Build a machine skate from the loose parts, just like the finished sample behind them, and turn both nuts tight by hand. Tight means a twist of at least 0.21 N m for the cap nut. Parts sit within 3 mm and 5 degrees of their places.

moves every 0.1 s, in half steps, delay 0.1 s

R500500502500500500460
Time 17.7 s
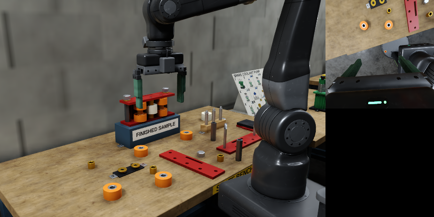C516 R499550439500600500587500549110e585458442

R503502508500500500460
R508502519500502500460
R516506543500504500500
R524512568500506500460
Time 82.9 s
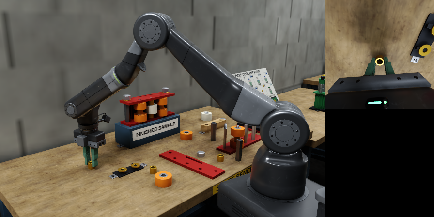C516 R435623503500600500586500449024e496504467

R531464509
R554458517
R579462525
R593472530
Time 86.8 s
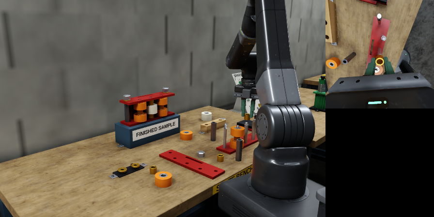C516 R589594555500600500586500449024e577470491

hold
R500506498
R498514496
R498524496
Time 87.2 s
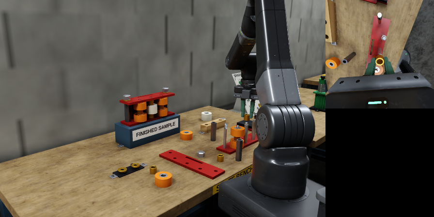C516 R589596555500600500586500449024e577470491

R500530498
R500542498
R500550498
R500558498
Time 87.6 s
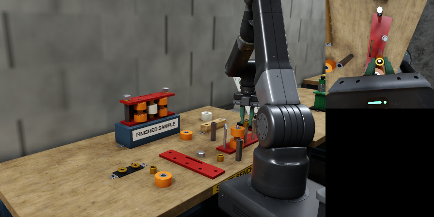C516 R589604555500600500586500449024e577473496

R500562498
R500560498
R500550498
R500532498
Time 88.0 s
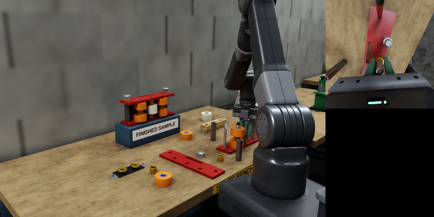C516 R589617555500600500586500449024e576480506

R500516496
R500506496
hold
hold
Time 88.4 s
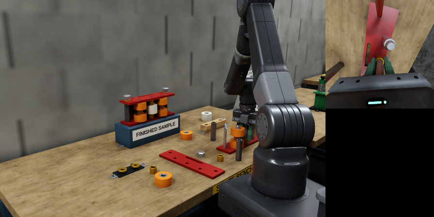C516 R589621555500600500586500449024e576482510

R500498498500502500513
hold
hold
hold
hold
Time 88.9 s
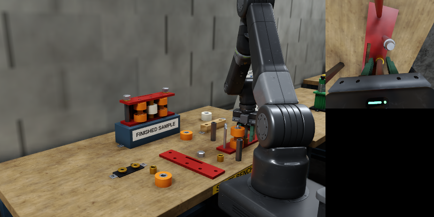C516 R589621555500600500586500449037e576482510

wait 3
R500490498
R500476498
R500454496
R498434496
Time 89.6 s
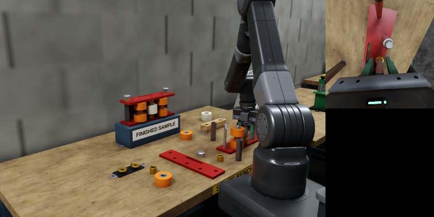C516 R589619555500600500586500449037e576481508

R498418498
R500410498
R500416498
R500428496
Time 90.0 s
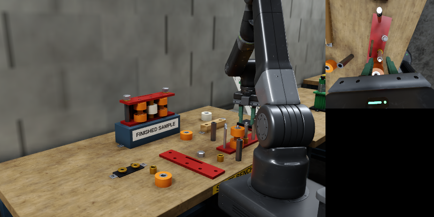C516 R589599555500600500586500449037e577473496

R500448498
R500468498
R500486498
hold
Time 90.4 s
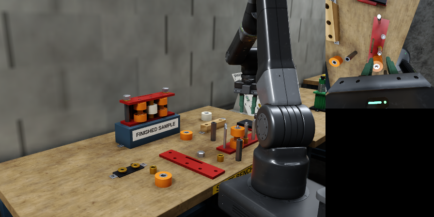C516 R589590555500600500586500449037e577468488

hold
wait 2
B500497501
B500489505
B500477510
